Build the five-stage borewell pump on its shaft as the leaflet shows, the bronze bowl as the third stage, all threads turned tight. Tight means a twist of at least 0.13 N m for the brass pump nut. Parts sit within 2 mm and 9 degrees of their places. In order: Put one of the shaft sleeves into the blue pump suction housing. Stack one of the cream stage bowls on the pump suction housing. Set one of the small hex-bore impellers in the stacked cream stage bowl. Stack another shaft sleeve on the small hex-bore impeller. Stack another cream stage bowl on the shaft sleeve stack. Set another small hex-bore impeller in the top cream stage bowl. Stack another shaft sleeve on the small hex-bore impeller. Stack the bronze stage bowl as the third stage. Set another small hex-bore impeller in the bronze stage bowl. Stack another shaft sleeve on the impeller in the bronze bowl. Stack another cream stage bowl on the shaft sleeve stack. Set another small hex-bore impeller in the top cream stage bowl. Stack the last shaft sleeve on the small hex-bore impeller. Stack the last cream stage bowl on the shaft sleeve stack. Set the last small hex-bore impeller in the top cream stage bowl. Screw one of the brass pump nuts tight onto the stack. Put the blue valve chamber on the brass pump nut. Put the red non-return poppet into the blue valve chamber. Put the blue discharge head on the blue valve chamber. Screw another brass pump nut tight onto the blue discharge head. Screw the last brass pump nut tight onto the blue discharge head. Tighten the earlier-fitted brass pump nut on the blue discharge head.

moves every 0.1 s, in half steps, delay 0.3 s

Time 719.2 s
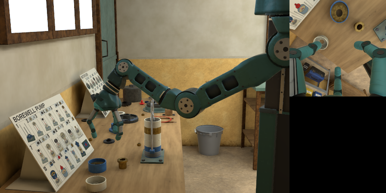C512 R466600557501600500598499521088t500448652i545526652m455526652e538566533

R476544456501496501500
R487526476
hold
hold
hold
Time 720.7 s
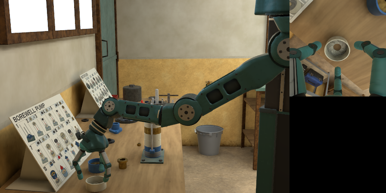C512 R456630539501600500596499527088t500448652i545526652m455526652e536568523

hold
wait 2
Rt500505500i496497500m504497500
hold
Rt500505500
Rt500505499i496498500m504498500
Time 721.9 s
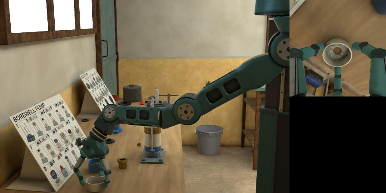C512 R456634539500600500596500527074t500455651i540523652m460523652e536567523

Rt500506502i490495500m509495500
Rt500511501i485491500m515491500
Rt500513498i483490497m517490497
Rt500513497i483490496m517490496
hold
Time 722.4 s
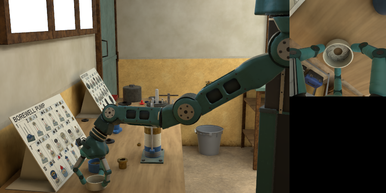C512 R456634539500600500596500527069t500458648i537522648m462522648e536567523

R500480500500498500500
R501448501
R507422513
R517410528
R527412544499504499500
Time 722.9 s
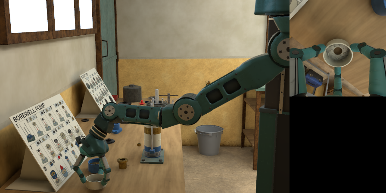C512 R456631539500600500596500528067t500459650i536521651m464521650e536568523

R537422559499506499500
R543428568499508499500
R543432570499510499500
R543432570500510500500
R546430570501510499500
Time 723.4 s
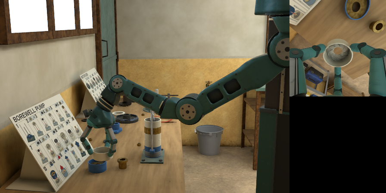C512 R463608550500600500597500525067t500459650i536521651m464521650e538569528

R547430569500510497500
R546432568499510499500
R546432568500510500500
R549430568500508500500
R549432568499510499500
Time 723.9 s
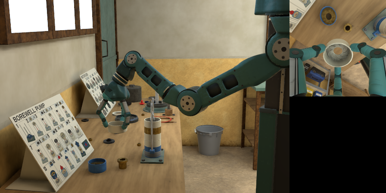C512 R475589569500600500599500515067t500459650i536521651m464521650e541564539

R549432568501510499500
R553438569501510499500
R557446573500512500500
R561460577500514500500
R566476582500514500500
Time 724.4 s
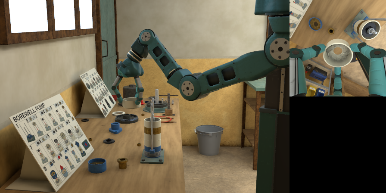C512 R489571588500600500600500506067t500459650i536521651m464521650e544555553

R560506573499512499500
R548540559501510499500
R533570538
R513590515500502500500
R501590501
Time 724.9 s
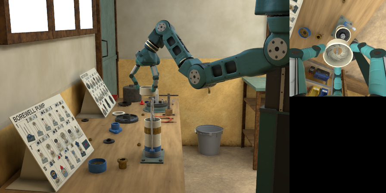C512 R505566609500600499600500494067t500459650i536521651m464521650e553547565

R500576497
R501548499
R500520500
hold
hold
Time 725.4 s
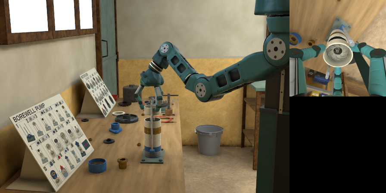C512 R508587612500600499600500492067t500459650i536521651m464521650e559559563

hold
R500502497
R499504496
R500506497
R500508500
R500508500
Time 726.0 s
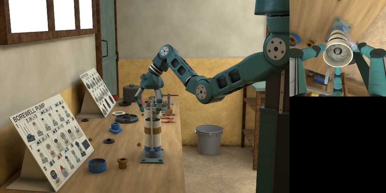C512 R508589612500600500600500492067t500459650i536521651m464521650e560560562

R500508500
R500510500
R500510500
R500510500
R501508499
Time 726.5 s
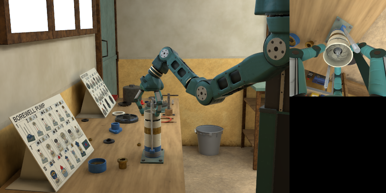C512 R508591612500600500600500492067t500459650i536521651m464521650e560561562

R501506499
Ri484490495m516489496
Ri484490495m516489496
Ri484489495m516489496
Rt500510498i488492497m512492497
Rt500503499i496497499m504497499
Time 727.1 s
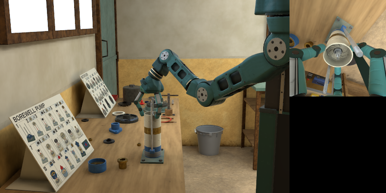C512 R508593612500600500600500492067t500459650i536521651m464521650e560562561

Rt500500501i500500501m500500501
Rt500499502i501501502m499501502
Rt500498503i501501502m498501502
Rt500498502i502501501m498501501
Rt500497501
R500498500
Rt500498500i501501500m499501500
hold
Rt500499500i501501500
hold
Rt500499500
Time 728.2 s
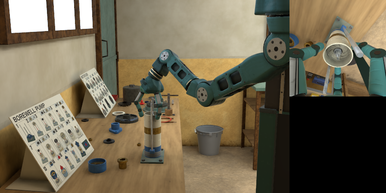C512 R508593612500600500600500492076t500454653i540523652m460523652e560562561

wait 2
R500494500
R500488500
R500470500
R500452500
R500436500
R500430500
R500436500
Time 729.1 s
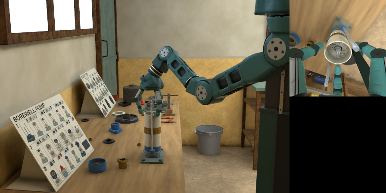C512 R508589612500600500600500492077t500453653i540523652m460523652e560561562

R501450499
R501472499
hold
hold
hold
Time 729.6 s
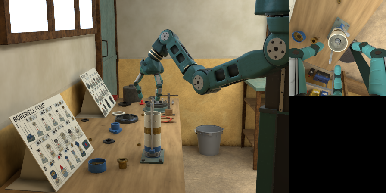C512 R508573612500600500600500492077t500453653i540523652m460523652e557552565

R483500475500496500500t500503499i498499499m502499499
R464502448500492500500t500508493i493496492m507496492
R451506430500490500500t500512488i490494487m510494487
R447506423500488500500t500512486i489494486m511494486
R447508420500486500500t500511490i490494491m510494491
R449510418500486500500t500508495i492495496m508495496
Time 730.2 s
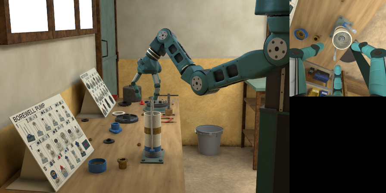C512 R504573607500600500600500495071t500456651i538522651m462522651e555553563

R451510418500488500500i498499498m502499498
R454512421500488500500i497498499m503498499
R459510431500490500500t500502499
R469508446500492500500t500493504i496498499m504498499
R484504470499494501500t500500499i493496497m507496497
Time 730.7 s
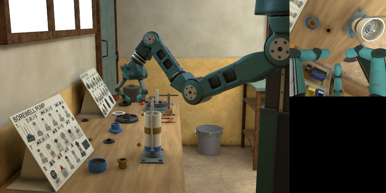C512 R490575585500600500600500507038t500473637i524514637m477514637e546559551

R496500490t500502498i499499499m501499499
Rt500508495i497498498m503498498
Rt500503500i503502502m497502502
Rt500501501
hold
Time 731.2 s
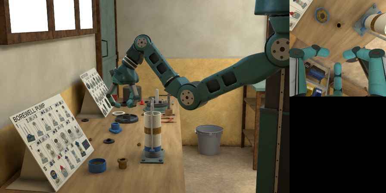C512 R483577573500600500599500514031t500472637i518511635m482511635e542561545

B500500503
B500500513
B500500528
R500500497 B500500542
R499500496 B500500554
